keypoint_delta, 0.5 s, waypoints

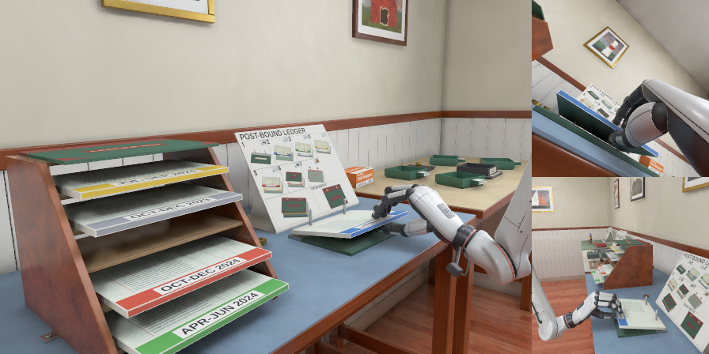R 276 289 1017, -67 29 69, -21 -96 21, 11, tips 17 34 180, 29 66 170, 6 66 163, -17 70 166, -39 83 155. Base. Camera 351, 0 18 98, 100 2 0

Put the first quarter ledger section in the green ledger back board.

R521493477513542490495479508t505498495i501532508m499533514r499528506l500520500 B500500500
